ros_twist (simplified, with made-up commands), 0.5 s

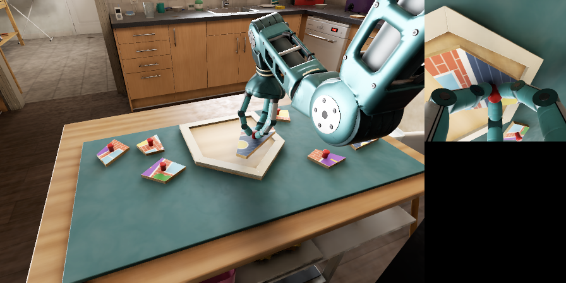R 431 -51 84, -15 27 -95, -48 82 31, 12, tips 0 -14 152, 12 7 151, -13 8 152. Base. Camera -10 289 436, 74 -35 -58, -44 -90 -1

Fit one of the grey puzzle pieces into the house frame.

twist: {linear: {x: 0.005, y: -0.020, z: -0.009}, angular: {x: 0.00, y: 0.10, z: 0.21}}
gripper: {position: 0.000}
thumb: {thumb_x: 0.000, thumb_y: -0.005, thumb_z: 0.004}
index: {index_x: 0.009, index_y: 0.004, index_z: 0.004}
middle: {middle_x: -0.010, middle_y: 0.004, middle_z: 0.006}
cmd_vel: {linear: {x: 0.000, y: 0.000}, angular: {z: 0.000}}
